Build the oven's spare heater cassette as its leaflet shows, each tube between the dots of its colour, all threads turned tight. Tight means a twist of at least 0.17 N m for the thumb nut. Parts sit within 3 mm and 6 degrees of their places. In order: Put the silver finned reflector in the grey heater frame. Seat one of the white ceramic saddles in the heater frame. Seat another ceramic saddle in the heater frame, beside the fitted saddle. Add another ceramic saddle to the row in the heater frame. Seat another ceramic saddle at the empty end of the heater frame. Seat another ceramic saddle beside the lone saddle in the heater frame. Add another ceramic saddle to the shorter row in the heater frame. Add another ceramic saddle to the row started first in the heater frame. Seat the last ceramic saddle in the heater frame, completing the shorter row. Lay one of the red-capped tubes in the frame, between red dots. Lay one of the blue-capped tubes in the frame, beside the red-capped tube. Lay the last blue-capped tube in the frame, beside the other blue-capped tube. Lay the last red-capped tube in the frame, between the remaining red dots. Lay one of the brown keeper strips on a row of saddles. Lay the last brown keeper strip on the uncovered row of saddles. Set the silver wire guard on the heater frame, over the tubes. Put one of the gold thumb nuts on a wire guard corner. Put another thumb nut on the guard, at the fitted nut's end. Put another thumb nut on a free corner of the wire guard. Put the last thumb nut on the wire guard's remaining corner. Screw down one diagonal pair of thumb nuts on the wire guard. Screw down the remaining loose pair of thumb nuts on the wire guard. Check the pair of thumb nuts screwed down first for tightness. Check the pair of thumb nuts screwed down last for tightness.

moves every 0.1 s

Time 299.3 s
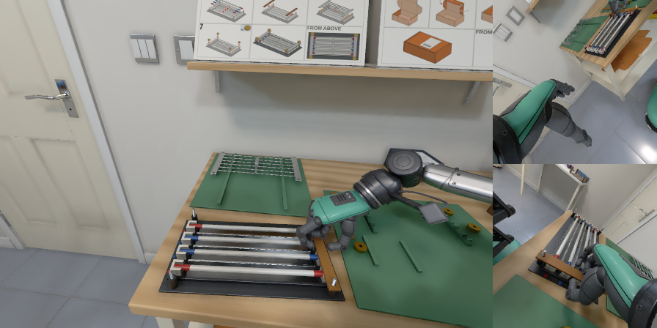C530 R542590320486599490401487506016t516525606i517569608m506544570r490541561l478540555e619535258 L400547261500600500458500409096t515512623i521394624m504394625r487393622l472396602e387539168 E494514

Rm500499504l500499504
Rr500500502l500500502
Rr500500501
R500498500l501500501
R500490500
R501480501e500491499
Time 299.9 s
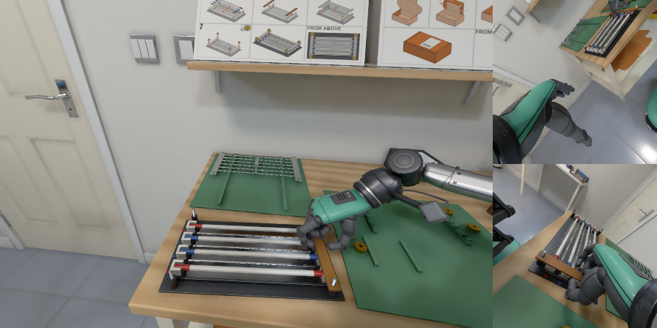C530 R542588320486599490401487506016t517525606i517569608m506543574r490540566l479539560e619535258 L400547261500600500458500409096t515512623i521394624m504394625r487393622l472396602e387539168 E494514

R506472508501501499500
R512470517
R521480528502502498500
R527493537502503497500t500499500i500501499
R530500541503504497500
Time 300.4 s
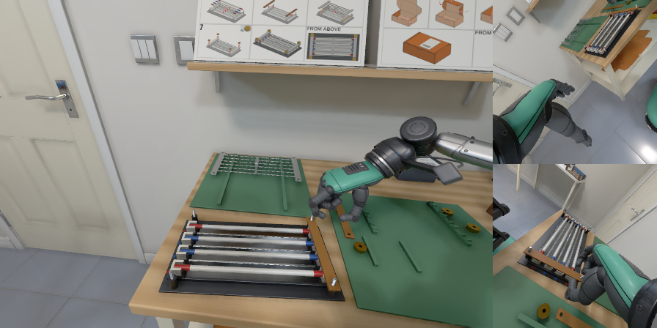C530 R551578330489599493401489509016t517525606i517569608m506543574r490540566l479539560e617532261 L400548261500600500458500409096t515512623i521394624m504394625r487393622l472396602e387539168 E494514

R530500541503504497500i500501500
R531500541504504497500e486496518
R529502539504503497500
R523511532504503497500
R516521523503503497500
